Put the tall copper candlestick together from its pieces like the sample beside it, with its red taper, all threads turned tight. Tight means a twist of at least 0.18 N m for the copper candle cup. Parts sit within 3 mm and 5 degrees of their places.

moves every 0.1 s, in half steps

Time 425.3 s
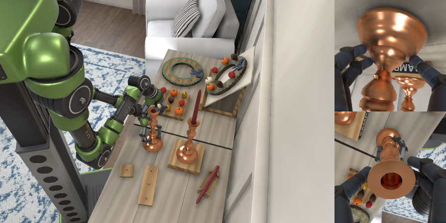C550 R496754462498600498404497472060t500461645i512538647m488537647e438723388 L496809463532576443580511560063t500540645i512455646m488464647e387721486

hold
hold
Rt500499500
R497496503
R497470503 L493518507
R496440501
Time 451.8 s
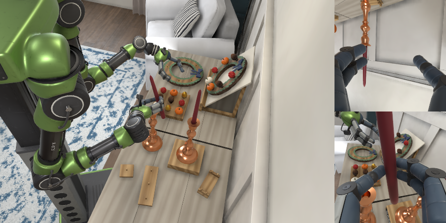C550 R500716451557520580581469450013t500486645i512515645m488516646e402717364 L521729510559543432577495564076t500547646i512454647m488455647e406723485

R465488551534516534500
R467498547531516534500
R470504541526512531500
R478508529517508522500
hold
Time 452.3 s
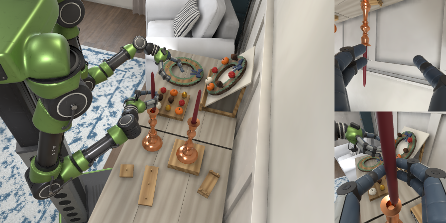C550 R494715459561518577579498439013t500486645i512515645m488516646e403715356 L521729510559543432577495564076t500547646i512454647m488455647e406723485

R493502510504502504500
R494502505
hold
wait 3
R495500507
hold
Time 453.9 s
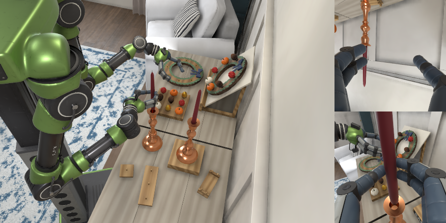C550 R493716461561518577578500438013t500486645i512515645m488516646e403715354 L521729510559543432577495564076t500547646i512454647m488455647e406723485

R494532508497500500500
R494532505
R494532505
R496536504
R496538504
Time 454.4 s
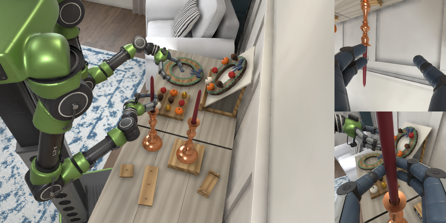C550 R493723461561519577578500438013t500486645i512515645m488516646e403715354 L521729510559543432577495564076t500547646i512454647m488455647e406723485

R496536504
R496530504
R496522504
hold
hold
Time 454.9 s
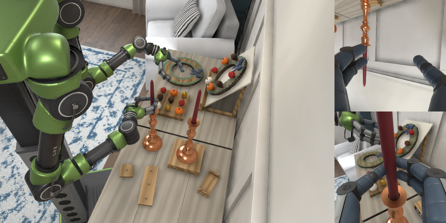C550 R493728461561518577578500438013t500486645i512515645m488516646e403715354 L521729510559543432577495564076t500547646i512454647m488455647e406723485

Rt500514494i500490496
hold
hold
Rt500507498i500495499m500494498
Rt500499500i500499500m500499500
Rt500498500i500501500m500501500
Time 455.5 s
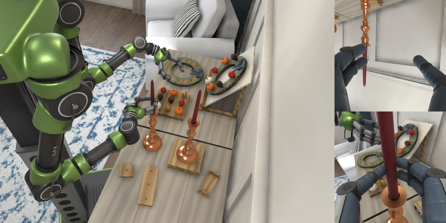C550 R493728461561518577578500438014t500485645i512516646m488517646e403715354 L521729510559543432577495564076t500547646i512454647m488455647e406723485

Rt500497500i500502500m500503500
Rt500497500i500504500m500504500
Rt500491500i500509500m500508500
Rt500490500
hold
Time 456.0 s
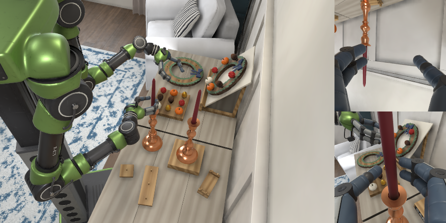C550 R493728461561519577578500438030t500476645i512523646m488523646e403715354 L521729510559543432577495564076t500547646i512454647m488455647e406723485

Rm500503500
hold
R489496494
R473490476
R452486460500496500500
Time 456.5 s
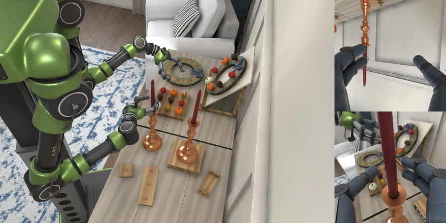C550 R493728461561519577578500438037t500472645i512526646m488526646e402714353 L521729510559543432577495564076t500547646i512454647m488455647e406723485

R430488453497490500500
R415498475497480500500
R403518513494468500500
R404536558494458500500
R413548594494452500500
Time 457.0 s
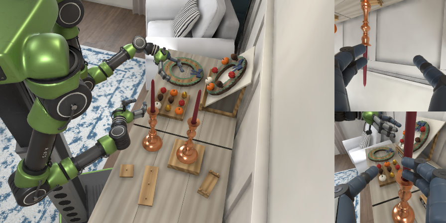C550 R477728457549520584586499450037t500472645i512526646m488526646e396710347 L521728509559543432577495564076t500547646i512454647m488455647e406723485

R423552614496450501500
R430552624494450500500
R431550629493452501500
R431548629493454501500
R436544619493458501500
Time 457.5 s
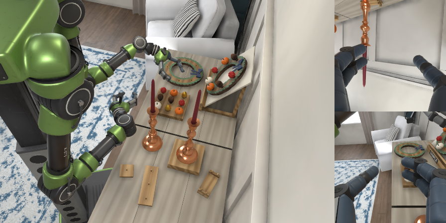C550 R463738480520524595598498480037t500472645i512526646m488526646e416719355 L521729510559543432577495564076t500547646i512454647m488455647e406723485

R445536600494466500500
R459526570494474500500
R476516541
hold
hold
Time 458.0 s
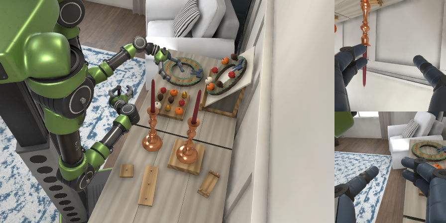C550 R455743493504526596600497496037t500472645i512526646m488526646e426722365 L521729510559543432577495564076t500547646i512454647m488455647e406723485

hold
hold
hold
hold
hold
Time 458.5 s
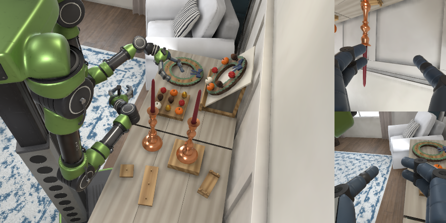C550 R455743494503526596600497497037t500472645i512526646m488526646e426722366 L521729510559543432577495564076t500547646i512454647m488455647e406723485

hold
R497504500
hold
hold
hold
hold
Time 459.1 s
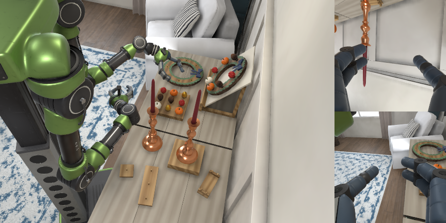C550 R455743493503526596600497497037t500472645i512526646m488526646e426722365 L521729510559543432577495564076t500547646i512454647m488455647e406723485

hold
hold
hold
hold
hold
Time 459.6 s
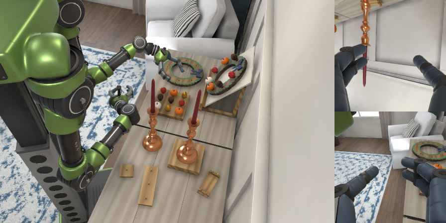C550 R455743493503526596600497497037t500472645i512526646m488526646e426722365 L521729510559543432577495564076t500547646i512454647m488455647e406723485

done
